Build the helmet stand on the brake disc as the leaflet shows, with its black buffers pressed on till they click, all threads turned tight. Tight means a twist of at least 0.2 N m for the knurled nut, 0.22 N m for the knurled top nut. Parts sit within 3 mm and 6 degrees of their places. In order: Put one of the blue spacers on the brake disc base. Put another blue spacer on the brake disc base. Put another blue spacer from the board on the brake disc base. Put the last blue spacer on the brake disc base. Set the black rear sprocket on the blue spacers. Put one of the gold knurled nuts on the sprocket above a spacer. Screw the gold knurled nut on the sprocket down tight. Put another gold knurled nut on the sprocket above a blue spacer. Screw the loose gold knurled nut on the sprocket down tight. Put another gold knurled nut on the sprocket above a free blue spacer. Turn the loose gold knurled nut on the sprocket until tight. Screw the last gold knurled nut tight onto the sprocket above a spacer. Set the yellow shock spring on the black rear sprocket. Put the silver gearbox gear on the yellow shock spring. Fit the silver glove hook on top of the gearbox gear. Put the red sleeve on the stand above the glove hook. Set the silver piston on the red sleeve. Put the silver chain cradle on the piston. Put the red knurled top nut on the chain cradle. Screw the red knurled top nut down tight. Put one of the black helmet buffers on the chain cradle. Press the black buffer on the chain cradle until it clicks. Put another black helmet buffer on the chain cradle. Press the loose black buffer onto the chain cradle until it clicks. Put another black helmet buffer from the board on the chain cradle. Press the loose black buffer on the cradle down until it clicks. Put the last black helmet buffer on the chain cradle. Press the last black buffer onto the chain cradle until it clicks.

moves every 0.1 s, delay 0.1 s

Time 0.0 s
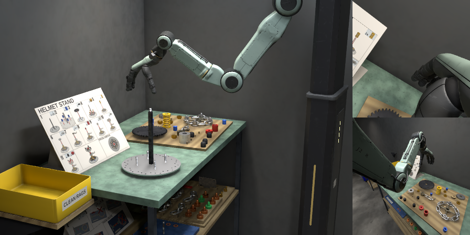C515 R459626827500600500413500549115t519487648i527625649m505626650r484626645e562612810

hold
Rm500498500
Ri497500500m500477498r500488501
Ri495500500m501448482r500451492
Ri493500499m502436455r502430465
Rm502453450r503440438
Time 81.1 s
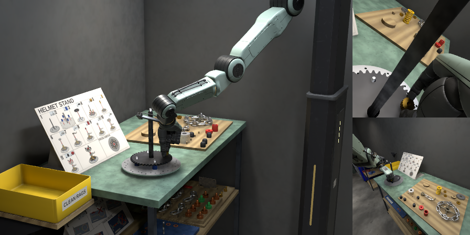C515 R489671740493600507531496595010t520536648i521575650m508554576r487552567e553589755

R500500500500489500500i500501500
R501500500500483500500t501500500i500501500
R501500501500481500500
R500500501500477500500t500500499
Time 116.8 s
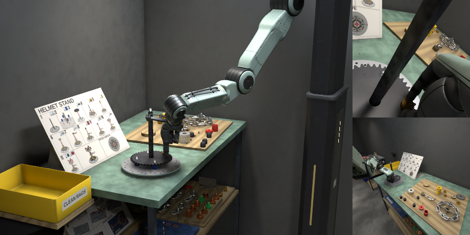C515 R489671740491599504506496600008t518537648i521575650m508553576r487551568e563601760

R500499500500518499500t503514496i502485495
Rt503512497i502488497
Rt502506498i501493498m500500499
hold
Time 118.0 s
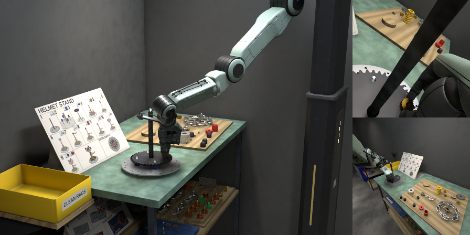C515 R489671740493600507531496595010t520535648i521576650m508554576r486552567e553589755

R500500501500486500500
R501500501500481500500i500500499
R501500501500479500500t500499500
R500500501500475500500
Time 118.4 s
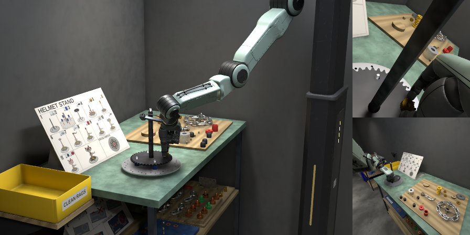C515 R489671740492600505515496599013t520534648i521577650m508554575r486552567e559597758

R500500501500472501500
R500501501500469501500
R501501501500465501500
R500500501500462500500
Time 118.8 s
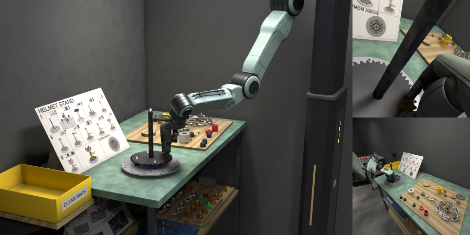C515 R489671740491600502473496596013t519533648i521578649m508554575r486552567e572610766

R500500501500461500500
R500500501499461501500
R500501501499462501500
R499501500499463501500
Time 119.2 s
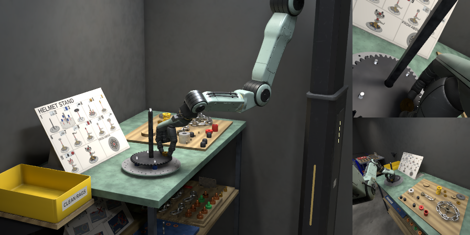C515 R489671741492600496425496565014t519533648i521578649m508554575r486552567e586621780

R499501500499466501500
R499500500499469501500i500502501m500498511r501497509
R499500500499477500500m499498515r501496513
R500501500499489500500t500505499i500496499m499499512r500498510
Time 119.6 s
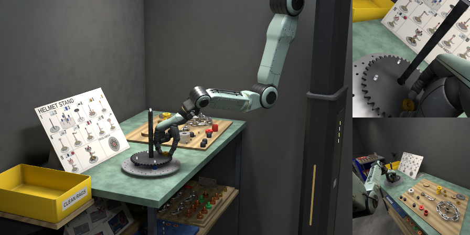C515 R489671741494600493402496519013t519533648i521578650m509553577r486551569e594625790

R500500499500506500500t501514497i502486496m500501502r500500501
R501501499500522500500t500501500i500498500m500501501r500500501
R501500499500531500500t500502500i500497500m500500501
R500500499500534500500t502511497i501488497m500500499r500500499
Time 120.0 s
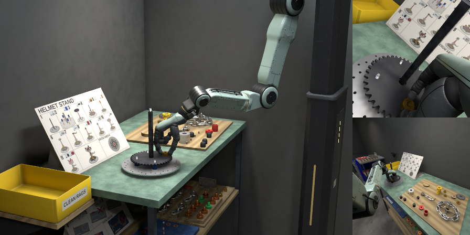C515 R489671740494600493403496524009t519537648i521577649m508553587r487549577e594625789

R500501499500536500500t503521493i503478492m500500496r500500496
R501500499500538500500t504522493i504478492
R501500499501540499500t504522493m500500496r500500497
R500500499501540499500i504478493m500500496r500500497
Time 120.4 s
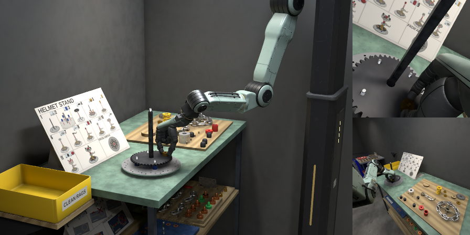C515 R489671740490599496429496570008t519537648i521575649m508553585r487548575e586620779

R500499499501539499500m500500496r500500497
R500499499500537499500i503479493m500500496r500501497
R500500500500534499500t504521494i502480493m500500496r500501497
R500500500500529499500t505518495i502482494r500501497
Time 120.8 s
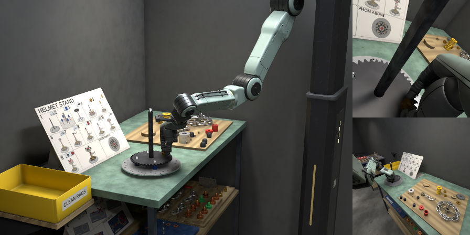C515 R489671740490600502479496598008t518537648i522575650m508553580r487549572e571609765

R500500500500525499500t505517496i502484495m500501497r500501497
R501500500500522499500t505515496i502486496
R501500500500520499500t505513496i501488496r500502499
R500500500500514499500t505512497i500490497
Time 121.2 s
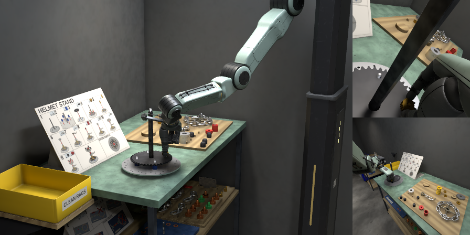C515 R489671740492600505518496598009t518537648i522575650m508554576r487550568e558596758

Rt505511497
R499499501500501500500t506513497i501489497
Ri502488496
Rt505512497i501489497
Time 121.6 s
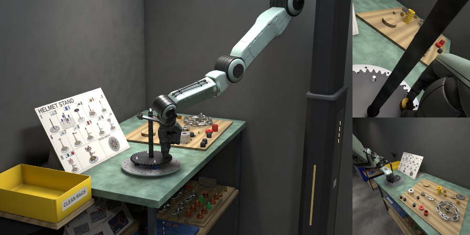C515 R489671740493600506530496595009t518537648i521575650m508554576r487552568e553590755

R498500499500502500500t502505499i500496499
R497500498500503500500t500500499i500501500
R497500499500497500500t500499500
R498500499500488499500i500500499
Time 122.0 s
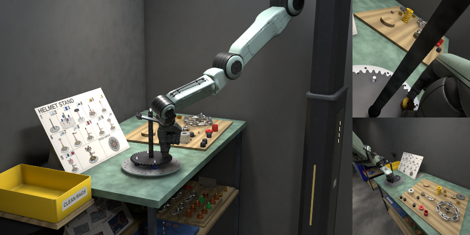C515 R489671740493600507532496595011t517536648i520578650m508554576r487552568e551586754

R500500500500483499500t500498501i500499500
R500500500500483499500t500498500i500500499
R500500500500481499500i500499500
R500500500500475498500
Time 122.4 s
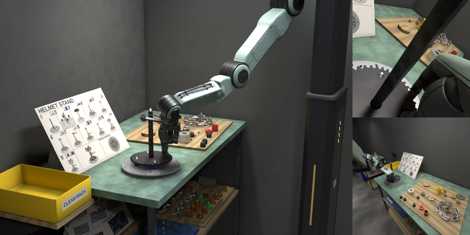C515 R488671740494600505508496600013t517534648i520579650m508554576r487552568e558596757

R500501501500470498500
R500501501501467498500
R500501500501465498500
R500501500502464499500m500500501r500500501
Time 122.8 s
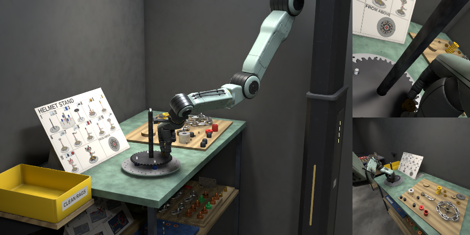C515 R488671740496600503462496592014t517534648i520579650m508554576r487552568e570609765

R500501500502466499500t502500501i500499500m500499514r500497512
R500501500501478499500t502503501i500496500
R500501501500492500500
R500501500t501505500i501495500
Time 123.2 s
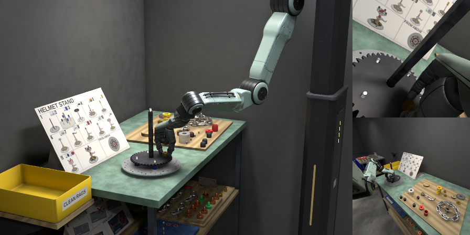C515 R488671740497600504429495570011t519535649i520577650m508552589r487549579e581617774

Rt501506498i501494498
Rt502521493i503480493m500500497r500500497
Rt504535486i506466485m500499496
Rt505537484i507464483r500500496
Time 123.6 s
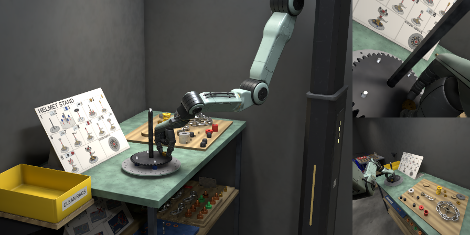C515 R488671740496600504429495570008t519537648i521575650m508553588r487549578e581618774

R500500501500501500500t504529489i505471488m500500496r500500497
R501500502500509500500t504532487i505469486m500500496r500500497
R501500502500519500500t505536485i506466484m500500496r500500497
R502501502501524500500t505538483i506464482m500500496r500500497
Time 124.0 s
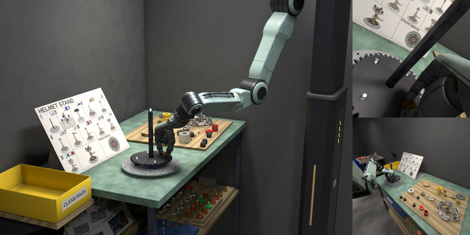C515 R488671739496600503436495576006t518538648i522574650m508552583r487549574e580617773

R503500503501525500500t507538483m500500496r500501497
R505500503501525499500i506464483m500500496r500501497
R506500504500525499500t512538484i505465483m500500497r500501497
R507500503500525499500
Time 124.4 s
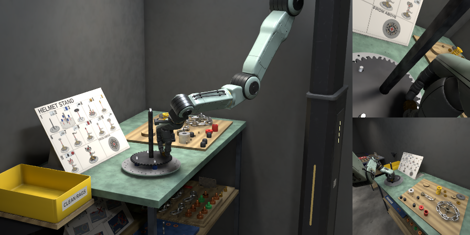C515 R488671739497600505467495594005t514539648i523574649m508552578r487550570e571609765

R508500503501524499500t510531488i504471487m500501499r500501499
R508500502501516498500t503512496i501488496
Rt499501500i502500500m500500501r500500501
R505500501500502499500t497501499i501500500
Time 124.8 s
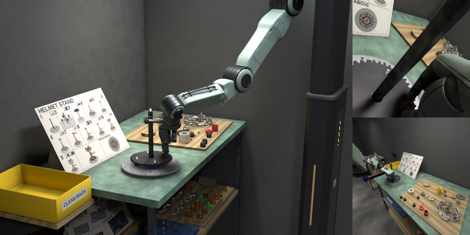C515 R489671740499600505493495600008t517537648i521575649m508553577r487551569e562601760

Rt497501500i501500500r500499501
Rt498500499
Rt499498500i500501500
Rt499497499i500502499
Ri500503499
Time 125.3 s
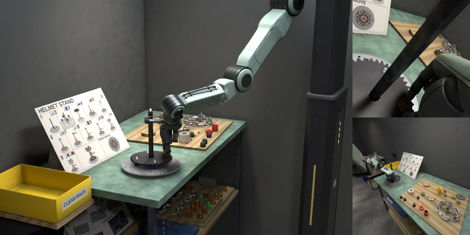C515 R490671740500600505494495600011t514535648i523577650m508553578r487550570e562601760

Rt500497500i500502500
Ri500500501m500500501r500500501
Rt503499501i499500501m500499505r500499504
Rt503499501i499499500m500499505r500499505
Rt503499501
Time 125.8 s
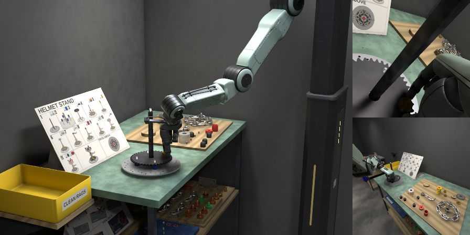C515 R490671740500600505494495600014t514532648i523579650m508552580r487549571e562600760

hold
R499501500500499500500t502499500
R497501499500487500500
R495501498500474500500
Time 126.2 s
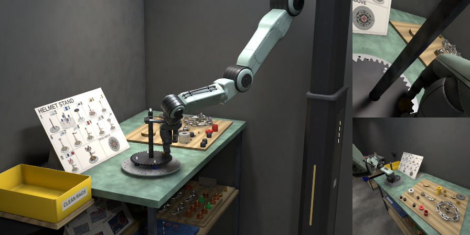C515 R490671740500600505493495600014t517532648i522578650m508552583r487549575e562600760

R497501499500468500500
R499501500500468501500t502499501i499502500m499501507r500500505
R501500501500479501500t501503501
Ri498502500m500501505
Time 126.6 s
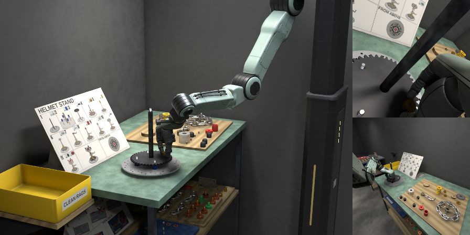C515 R488671740498600504452495588015t519532648i522579650m508552585r487549576e573611767

Rt500505500i499501500
Rt500505500i499501500
R500501500t500506500
Rt500504499i500497500
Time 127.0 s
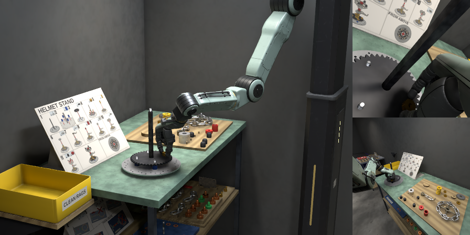C515 R488671740497600504446495584013t519535649i520581650m508552590r487549580e576613769

Rt502515495i502485496m500500497r500500497
Rt503528489i505472491m500499496r500500496
Rt505539482i507465484
R500500501501501500500t504537483i506467485m500500496r500500497
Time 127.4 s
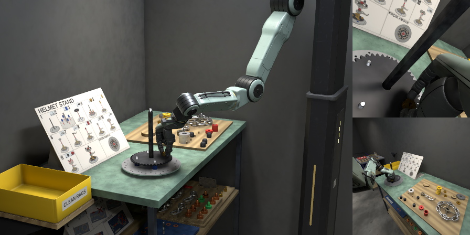C515 R488671739497600504446495584007t520539648i521577649m508552587r487549577e576613769

R500500502500509500500t504538483i506466485m500500496r500500497
R501500503500519500500t504537483m500500496r500500497
R502500503500524500500m500500496r500500497
R503500503501525500500t506538483m500500496r500501497
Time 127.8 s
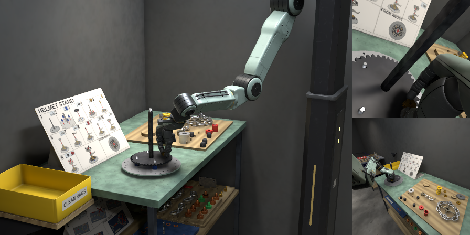C515 R488671739498600504458495591005t519540648i522576649m508552582r487549573e572610766

R504500503501525499500
R506500503500525499500t510538483m500501497r500501497
R507500503500525499500t513538483r500501497
R508500502500523498500t513532487i503471488r500501498
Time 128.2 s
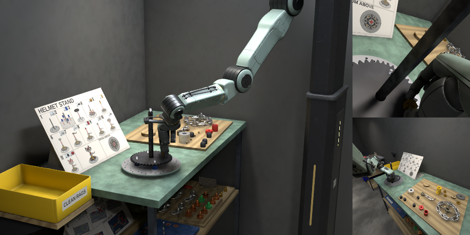C515 R487671739498600505493495600004t513540647i524575649m508552578r487550570e561600759

R509500502501516498500t506514496i500488496m500499500r500500501
Rt501500500i501500500m500499501r500499502
Ri502500500
Rt498501499i501500500m500500501
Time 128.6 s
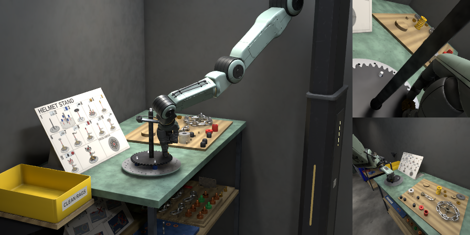C515 R489671740500600505515495599007t515538648i523576649m508552577r487550570e554590756

Rt498501499i500500499
Rt498499499i500501499
Ri500502500
Rt499498500
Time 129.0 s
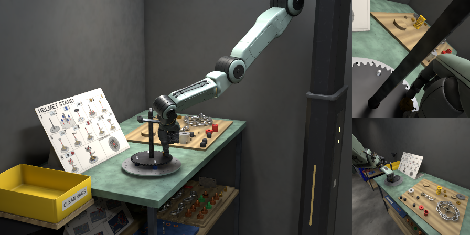C515 R490671740501600505516495599009t513537647i523578649m508552578r487550570e554590755

R500500500
Ri500499500
Ri500498500
Ri500497500
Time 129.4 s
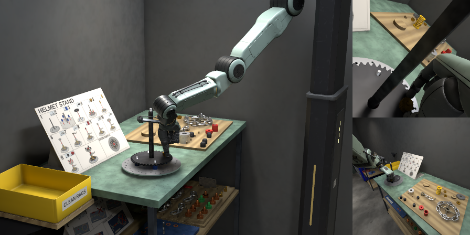C515 R490671740501600505516494599011t512536647i523579649m508552578r487550570e554590755

Ri500497500
R499500500500492500500
R497501499499481500500i500497499
R497501499500476500500
R499500499500474501500
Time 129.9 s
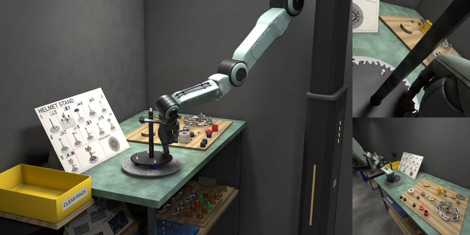C515 R489671740501600505503495600010t512536647i523577649m508552578r487550570e558596758

R500500499500472501500i501496499
R501501500500469500500t500501500
R501501500500466500500
R501500500500470501500t507501501i497505501m499500511r500499510
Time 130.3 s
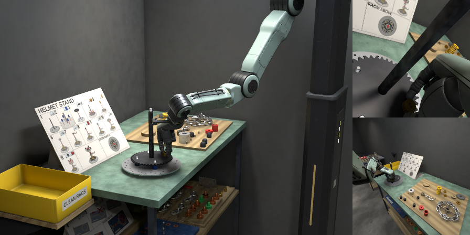C515 R488671740499600505461495592010t512535647i524576649m508552578r487550570e571609765

R501500500500483501500t507503500i497501500r500499509
Rt506519495i500485495m500501506r500500505
Rt505533487i504469488m500501497r500501497
Rt506538484i506465485m500500496
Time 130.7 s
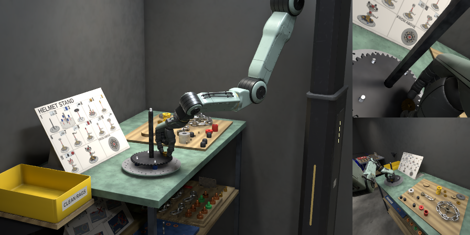C515 R489671740497600504437495578009t518537648i521577649m508552588r487549578e579616772

Rm500500496r500500497
R500500501500504500500m500500496r500500497
R501500501500513500500t507537484r500500497
R502500502500521500500m500500496r500501497
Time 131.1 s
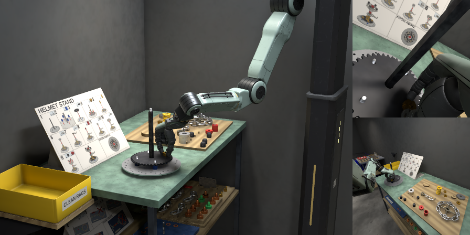C515 R488671739497600504439495579006t517538648i522575649m508553582r487549574e578615771

R502500502501524500500m500500496r500501497
R503500502501525500500
R504500502500525499500t511537484m500501497r500501497
R505500502500524499500
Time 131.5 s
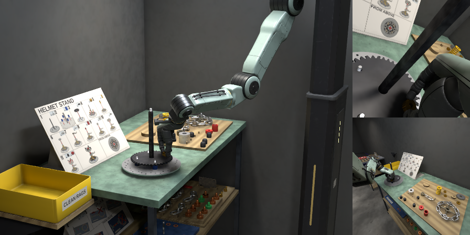C515 R488671740497600505468494595006t513539647i522575649m508553578r487550570e570608764

R505500501500524499500t514537484r500501498
R506500501500521499500t510523493i502480493
R506500500500512499500t504504499i500497499m500500501r500500501
Rt502499500i499501500
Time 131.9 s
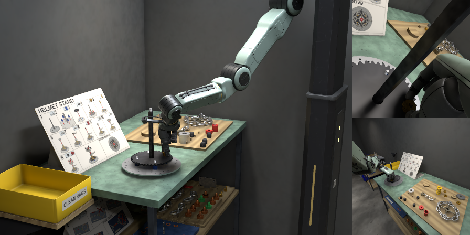C515 R489671740499600505501495600006t509539647i523574649m508554576r487551568e559597758

R502500500t500499500r500499501
Rt500498500i500500499
Rt500498500
Rt500498500i500501500
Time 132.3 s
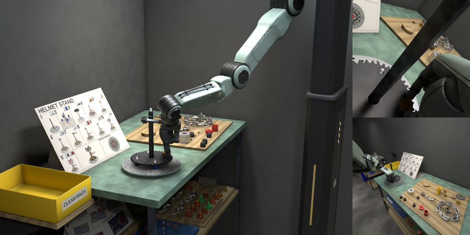C515 R490671740500600505505495600009t512538647i523577649m508554577r487551569e559597758

Rt500498500
Rt500498500
hold
hold
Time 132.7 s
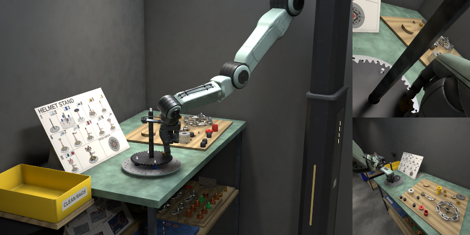C515 R490671740500600505505495600011t512536647i523578649m508554577r487550569e559596758

R497490504500498502500
R494482508500494504500t500498501i500502500
R491483513500491507500t502496501i499503500m500499504r500499503
R488488518500489509500t505495501i498504500m500499508r500499506
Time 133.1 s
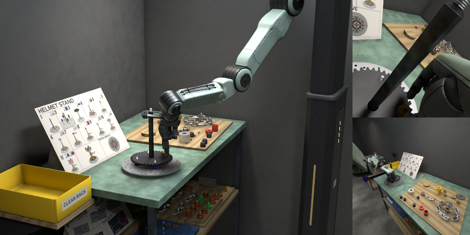C515 R488667742496600505499495600013t512534647i522579649m508554577r487550569e562600760

R486492523499487510500t506496501i498502501m500498509r500499507
R485495526499485510500t505498501m500500507r500499507
R486496528498485510500m500500503r500499505
R487496530498485510500i499500500m500500503
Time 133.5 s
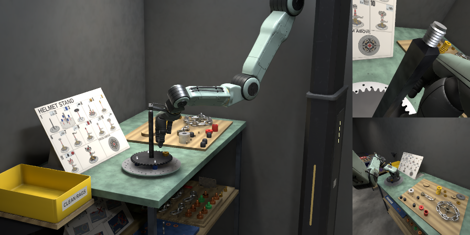C515 R481663752481598500479496598018t518530648i520582650m508552587r487549577e571611771

R488496534497484510500t501500500m500500503
R489495539497484509500r500500501
R493492545498485507500m500501501
R497489550499487505500
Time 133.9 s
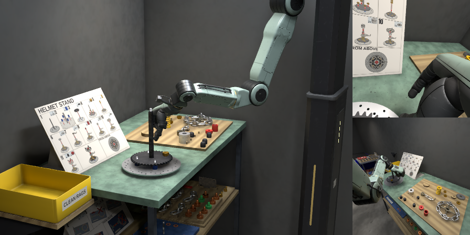C515 R476661767470595490457496590019t519530649i520583650m508552589r487548579e583621785

R502488551500489503500
R506487550501491500500
R510487550502493498500
R511487549503494498500
